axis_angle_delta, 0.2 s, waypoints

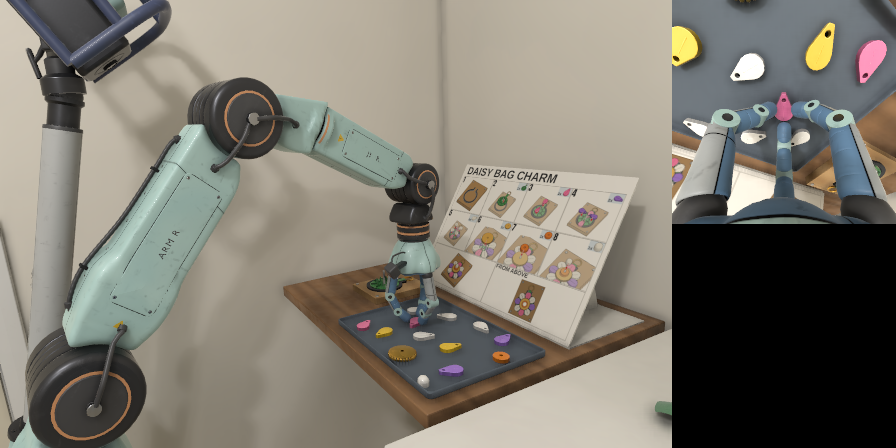R 524 64 22, 0 0 -100, 3 100 0, 20, tips 0 -18 147, 16 9 147, -15 9 146. Base. Camera 27 -596 390, 45 87 -22, 88 -47 -7

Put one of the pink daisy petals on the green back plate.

position: 0.0 0.0 0.1; rotation: -0.71 -0.70 -0.03 0.4; gripper: 1.8; thumb: 0.0 0.3 0.0; index: -0.2 -0.1 0.0; middle: 0.1 -0.1 0.0
base: 0.0 0.0 0.0
